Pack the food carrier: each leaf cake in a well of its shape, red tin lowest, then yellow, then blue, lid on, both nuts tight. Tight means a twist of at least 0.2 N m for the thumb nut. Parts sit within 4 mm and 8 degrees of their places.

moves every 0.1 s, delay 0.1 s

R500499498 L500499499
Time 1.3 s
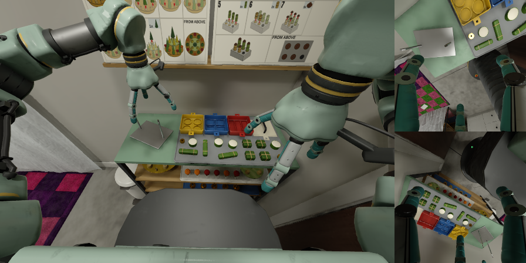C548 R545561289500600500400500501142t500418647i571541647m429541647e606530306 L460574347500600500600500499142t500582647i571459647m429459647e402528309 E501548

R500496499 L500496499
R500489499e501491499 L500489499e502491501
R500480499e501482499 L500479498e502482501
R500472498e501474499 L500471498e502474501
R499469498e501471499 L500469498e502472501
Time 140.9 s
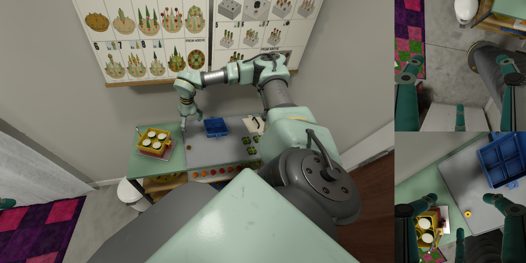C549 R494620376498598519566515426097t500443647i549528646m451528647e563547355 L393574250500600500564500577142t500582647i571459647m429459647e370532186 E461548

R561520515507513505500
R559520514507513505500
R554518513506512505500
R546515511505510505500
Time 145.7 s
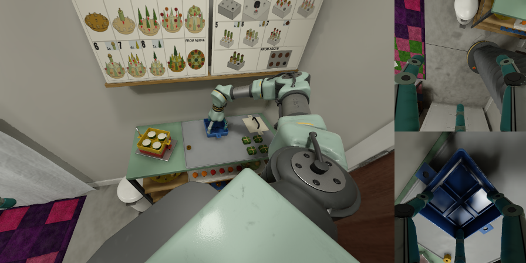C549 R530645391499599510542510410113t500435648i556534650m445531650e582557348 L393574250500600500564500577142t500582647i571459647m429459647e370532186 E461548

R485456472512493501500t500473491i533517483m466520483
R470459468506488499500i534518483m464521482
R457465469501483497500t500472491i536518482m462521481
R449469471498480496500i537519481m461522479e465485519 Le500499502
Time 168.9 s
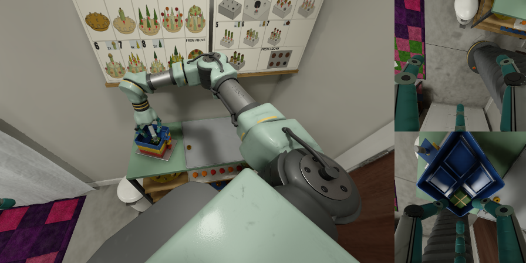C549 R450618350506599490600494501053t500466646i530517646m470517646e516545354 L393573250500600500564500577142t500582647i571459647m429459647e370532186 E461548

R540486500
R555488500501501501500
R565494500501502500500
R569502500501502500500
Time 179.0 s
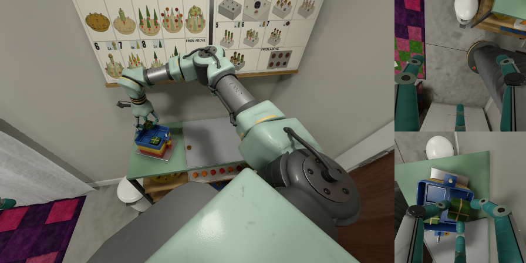C549 R440616368492599514550492586045t500470646i527515646m474516646e514541353 L393574250500600500564500577142t500582647i571459647m429459647e370532186 E461548

hold
Ri489494496m509495497
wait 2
R500506500499500500500
R499514500498500500500
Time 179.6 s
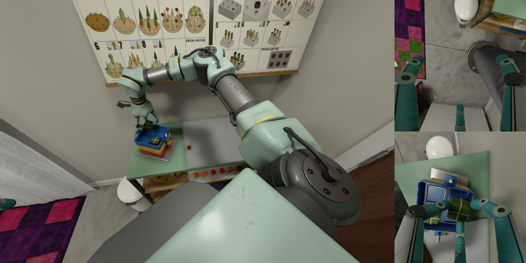C549 R440616368492599514550492586045t500470646i527515646m473515646e514541353 L393574250500600500564500577142t500582647i571459647m429459647e370532186 E461548

R499520500
R500520500
R501517500
R502512500
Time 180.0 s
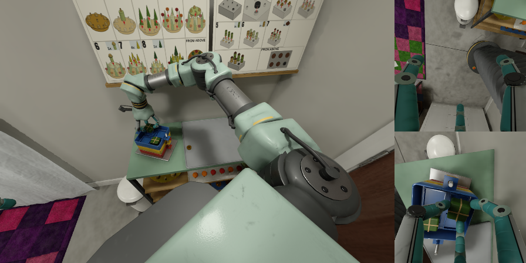C549 R439623368492599512550494587045t500470646i527515646m473515646e512545352 L393574250500600500564500577142t500582647i571459647m429459647e370532186 E461548

R503506498
R504503496500500500500
R503503498498500498500
R501504500495500497500t500506498i492495497m507497498
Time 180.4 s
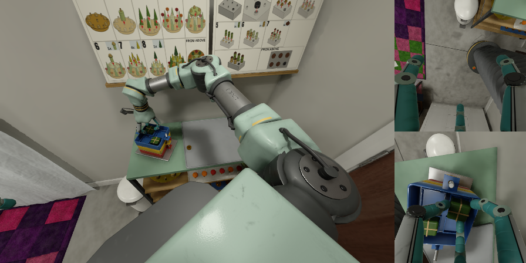C549 R440625368492599512550493587045t500470646i527515646m473516646e512547353 L393574250500600500564500577142t500582647i571459647m429459647e370532186 E461548

Rt500502499i497498499m502499499
R500501500t500499500i501500500m499500500
Rt500498500i502501500m498501500
Rt500498500
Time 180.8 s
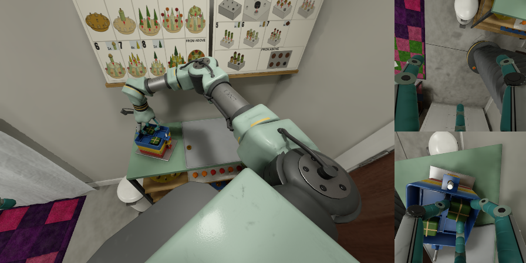C549 R440627368495600508549496587047t500469646i527516646m472516646e510548352 L393574250500600500564500577142t500582647i571459647m429459647e370532186 E461548

hold
R501498500
R501492500
R501483499
R502476499i502500500
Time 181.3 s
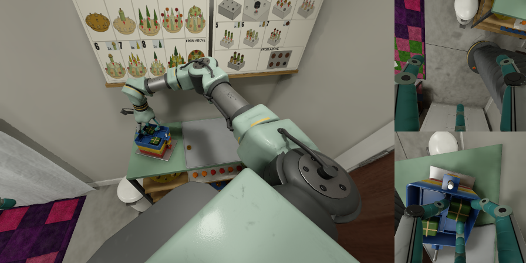C549 R439626368495600508549496587050t500467646i528516646m471517646e510548352 L393574250500600500564500577142t500582647i571459647m429459647e370532186 E461548

R502473499t500499500
R502480499i501501500
Rm499500501
Rt500499501i500501501
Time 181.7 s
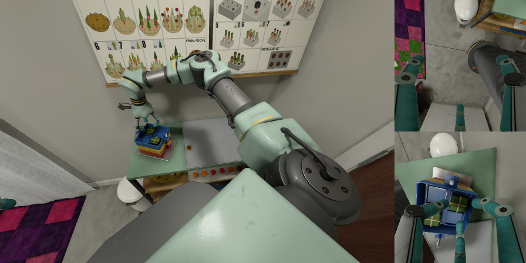C549 R440618368494600508549496587051t500467646i530516646m471517646e511543352 L393574250500600500564500577142t500582647i571459647m429459647e370532186 E461548

hold
hold
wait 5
R512499500500501500500t500498500i501501500m499501500
R524499500499502500500
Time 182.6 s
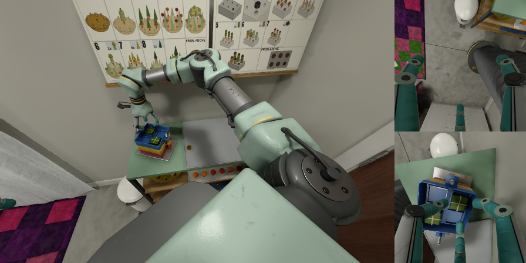C549 R439618368495600508549496587053t500466647i530517647m470517647e511543352 L393574250500600500564500577142t500582647i571459647m429459647e370532186 E461548

R542499501499505500500
R557499501499507500500
R567500502499508500500
R570501501498508500500
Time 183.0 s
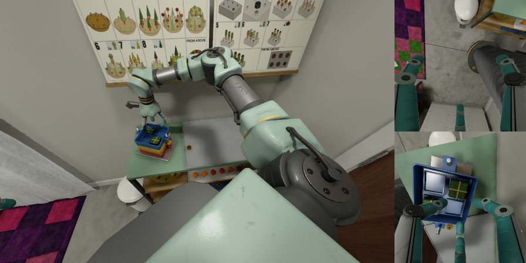C549 R451618368495600507553496584056t500464647i531518647m469518647e523541355 L393574250500600500564500577142t500582647i571459647m429459647e371532186 E461548

R570503501498508500500
R569505501498508499500
R568507500498508499500
R568509500498508499500
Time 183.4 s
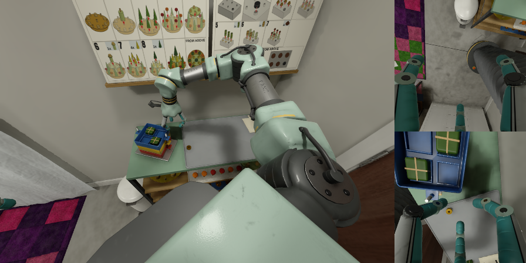C549 R475619369495600506561498579056t500464647i531518647m469518647e545541357 L393574250500600500564500577142t500582647i571459647m429459647e370532186 E461548

R569510500499508499500
R569510501499508499500
R568510501499508500500e557507483
R568510501499508500500e557506479
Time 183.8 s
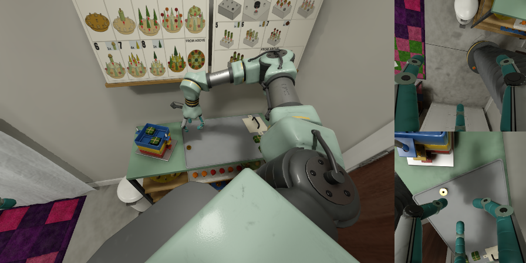C549 R499623369497600505569499573056t500464647i531518647m469518647e567544354 L393574250500600500564500577142t500582647i571459647m429459647e370532186 E461548

R568510500498508499500
R568510500498508499500
R567510500499508499500
R568510500499508499500
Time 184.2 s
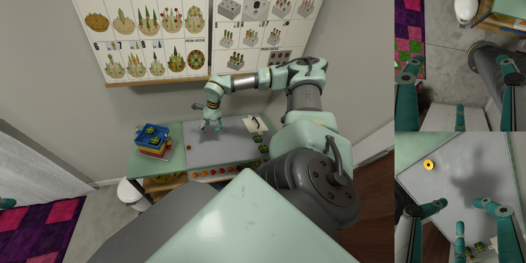C549 R522627370497600503575500566056t500464647i531518647m469518647e587547346 L393574250500600500564500577142t500582647i571459647m429459647e370532186 E461548

R568509500499508499500
R568509500499508499500
R568510500499508499500
R567510500499508499500
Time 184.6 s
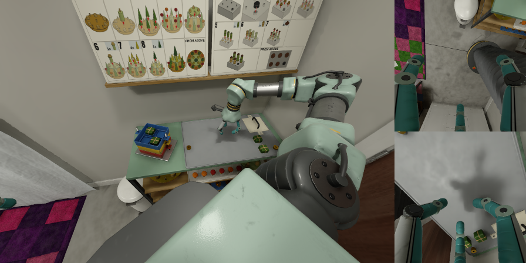C549 R546631371498600502581500558056t500464647i531518647m469518647e605552333 L392574250500600500564500577142t500582647i571459647m429459647e369532186 E461548

R567510501499508499500
R567509500499508499500e525513466
R565509500499507499500
R560509500499507499500
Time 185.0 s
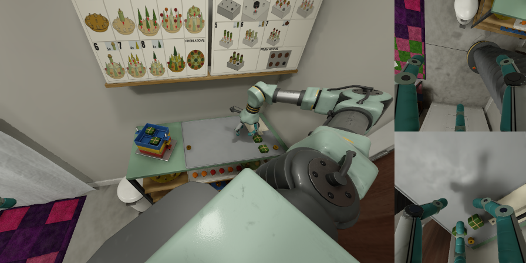C549 R569635371499600501587501550056t500464647i531518647m469518647e616557320 L392574250500600500564500577142t500582647i571459647m429459647e369532186 E461548

R552507500500506499500
R542506499500505499500
R530503499500504499500
R519501499
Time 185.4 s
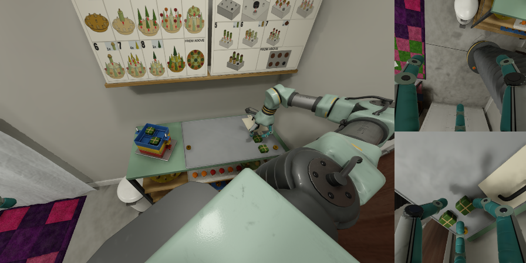C549 R586638372499600500590501544056t500464647i531518647m469518647e621559312 L392574250500600500564500577142t500582647i571459647m429459647e369532186 E461548

R509499499
R504499499
hold
hold
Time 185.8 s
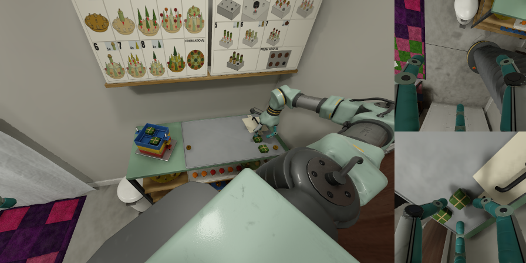C549 R593639372500600500591500541056t500464647i531518647m469518647e622559311 L392574251500600500564500577142t500582647i571459647m429459647e369532186 E461548

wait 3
R499498499
R498498498
R498498498
hold
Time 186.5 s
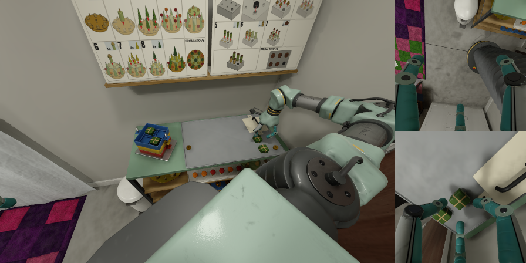C549 R593639372500600500591500541056t500464647i531518647m469518647e622559311 L392574250500600500564500577142t500582647i571459647m429459647e369532186 E461548

hold
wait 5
R500511499e498506502
R500522499501501500500e496506506
R500527499e494500511
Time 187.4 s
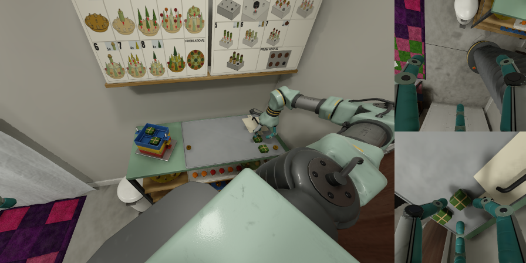C549 R593641372500600500591500541056t500464647i531518647m469518647e622560311 L392574251500600500564500577142t500582647i571459647m429459647e369532186 E461548

R500523499
R500513498500500500500
hold
hold
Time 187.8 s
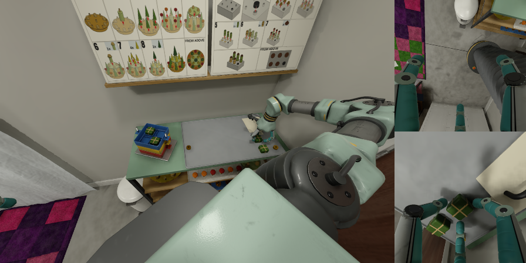C549 R593648372500600500591500541056t500464647i531518647m469518647e620560313 L392574250500600500564500577142t500582647i571459647m429459647e369532186 E461548

R500499498t500505500i496497500m504497500
Rt500506500i495497500m505497500
Rt500506500
Rt500506500i495497500m505497500
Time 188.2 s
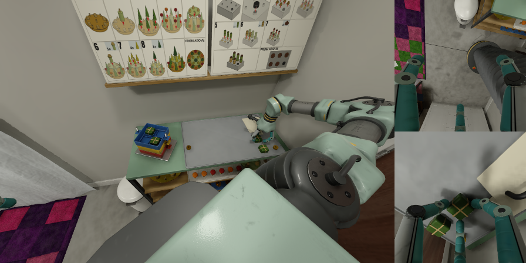C549 R593649371500600500591500541048t500468647i528516647m472516647e620560314 L392574250500600500564500577142t500582647i571459647m429459647e369532186 E461548

Rt500504498i496497498m505497498
Rt500507497i491495496m509495496
Rt500509496i488493495m513493495
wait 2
R496490499500501500500
R490483498500504500500
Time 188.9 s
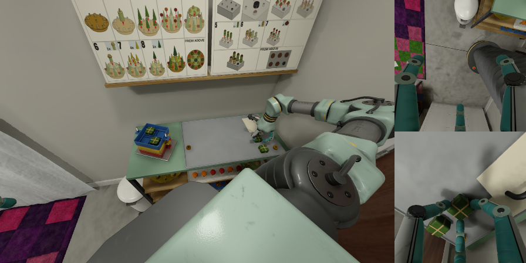C549 R593649371500600500591500541045t500470646i527515646m473516646e620559313 L392574250500600500564500577142t500582647i571459647m429459647e369532186 E461548

R472478496500510500500
R454478493500516501500
R440479492499521501500
R435480492499523501500
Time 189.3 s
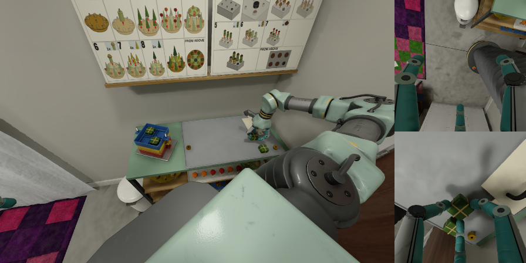C549 R582642370499600500596501528045t500470646i527515646m473516646e619559315 L392574250500600500564500577142t500582647i571459647m429459647e369532186 E461548

R434480492499524501500
R435480491499524501500
R435480491499524501500
R435480491498524501500i488495496m511493496
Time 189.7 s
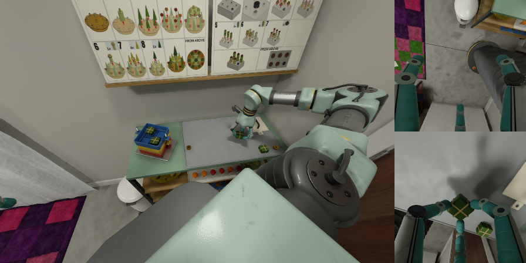C549 R559636368498600499600502500045t500470646i527515646m473516646e613556324 L392574250500600500564500577142t500582647i571459647m429459647e369532186 E461548

R434480491498524501500
R434480492498524501500
R434480492499524501500
R434480492499524501500
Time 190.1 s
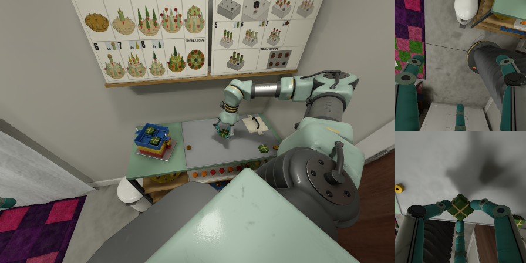C549 R536629365497600498596502472045t500470646i526515646m473515646e601552336 L392574250500600500564500577142t500582647i571459647m429459647e369532186 E461548

R434479491498524501500e450486532
R434479491498524501500e447487530
R435480491498524501500e444487527
R435480492498524501500
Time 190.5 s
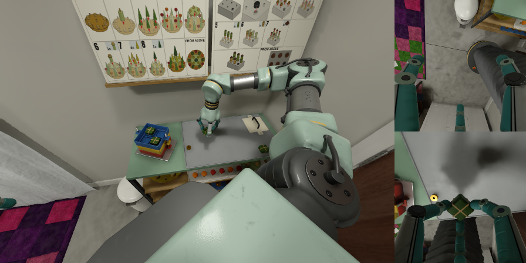C549 R513623363496600497584502446045t500470646i526515646m473515646e585547347 L393574250500600500564500577142t500582647i571459647m429459647e370532186 E461548

R435480492498524501500
R435480492498524501500
R435480491498524501500
R435481491498524501500
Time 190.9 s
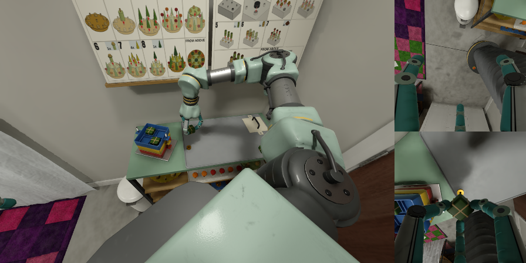C549 R491616360494600496565501424045t500470646i526515646m473515646e566544355 L393574250500600500564500577142t500582647i571459647m429459647e370532186 E461548

R435482491498524501500
R435485492498524500500
R435490492497524500500
R435497492497523500500
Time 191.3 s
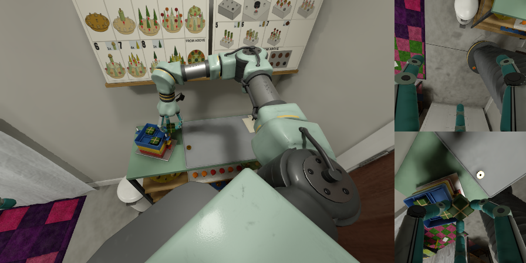C549 R468611357493600495540498408045t500470646i526515646m473515646e545542357 L393574250500600500564500577142t500582647i571459647m429459647e370532186 E461548

R438504492498523501500
R442509492498521501500
R451510493498518501500
R460509495498515501500
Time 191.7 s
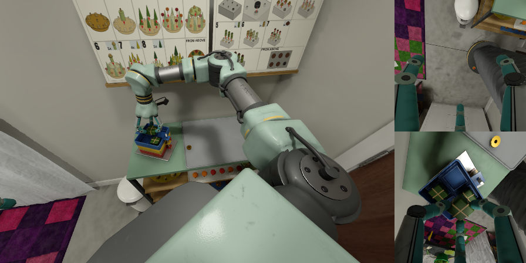C549 R446613355491599494514495401045t500470646i526515646m473515646e524545356 L393574250500600500564500577142t500582647i571459647m429459647e370532186 E461548

R472507497499511501500
R483505498500507500500
R492502498
hold
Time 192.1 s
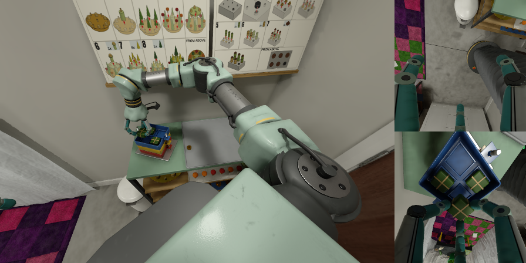C549 R436615354490599493502494400045t500470646i526515646m473515646e513548353 L393574250500600500564500577142t500582647i571459647m429459647e370532186 E461548

hold
R502499500500500501500
hold
hold
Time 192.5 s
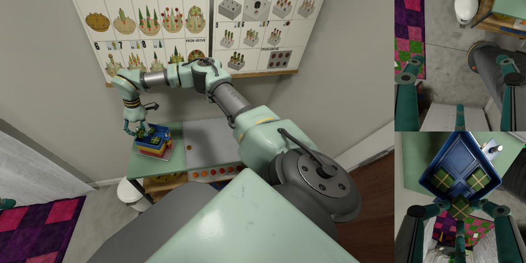C549 R435616354490599494501494400045t500470646i526515646m473515646e512548352 L393574250500600500564500577142t500582647i571459647m429459647e370532186 E461548

hold
hold
R503499500
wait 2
Rt500508498i488495496m512494496
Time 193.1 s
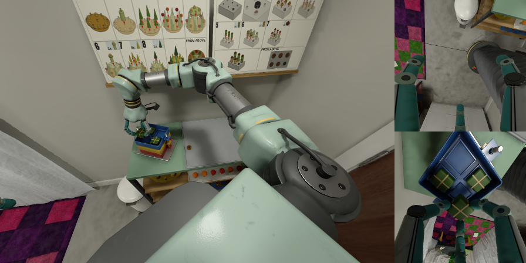C549 R436616354490599494501494400045t500470646i526515646m473515646e512549353 L393574250500600500564500577142t500582647i571459647m429459647e370532186 E461548

R502498500
hold
hold
hold
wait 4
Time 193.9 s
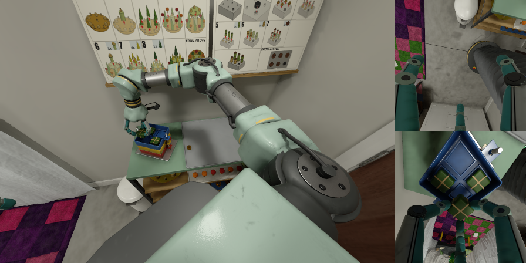C549 R436616354490599494501494400045t500470646i526516646m473515646e512548353 L393574250500600500564500577142t500582647i571459647m429459647e370532186 E461548

R502507499500500501500
R502515499500500503500
R502522499
R502522499
R501517499
